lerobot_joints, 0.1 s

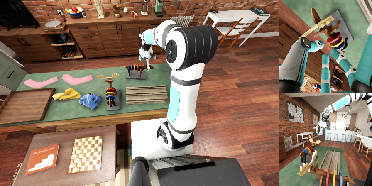R joints -8 22 97 -13 40 -63, 715 48 344, 37 -10 -92, 19 98 -2, 21, tips 0 -19 147, 112 -36 129, 11 15 146, -11 15 147, -111 -36 131. Torso joints 763. Camera 40 180 896, 51 -6 -86, -11 -99 0
{"j1.pos": -7.5, "j2.pos": 21.7, "j3.pos": 96.7, "j4.pos": -13.0, "j5.pos": 40.2, "j6.pos": -63.2, "grip.pos": 13, "thumb_x.pos": 0.0, "thumb_y.pos": -18.7, "thumb_z.pos": 146.6, "index_x.pos": 112.4, "index_y.pos": -36.4, "index_z.pos": 129.0, "middle_x.pos": 10.8, "middle_y.pos": 15.1, "middle_z.pos": 146.3, "ring_x.pos": -10.5, "ring_y.pos": 14.7, "ring_z.pos": 146.7, "little_x.pos": -111.1, "little_y.pos": -36.3, "little_z.pos": 130.8, "t1.pos": 762.8}

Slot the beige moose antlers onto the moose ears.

{"j1.pos": -8.0, "j2.pos": 20.2, "j3.pos": 97.4, "j4.pos": -12.9, "j5.pos": 41.3, "j6.pos": -62.9, "grip.pos": 14, "thumb_x.pos": 0.0, "thumb_y.pos": -18.6, "thumb_z.pos": 146.6, "index_x.pos": 112.5, "index_y.pos": -36.3, "index_z.pos": 128.9, "middle_x.pos": 10.8, "middle_y.pos": 15.8, "middle_z.pos": 146.6, "ring_x.pos": -10.4, "ring_y.pos": 15.5, "ring_z.pos": 146.8, "little_x.pos": -112.7, "little_y.pos": -36.7, "little_z.pos": 129.2, "t1.pos": 762.8}
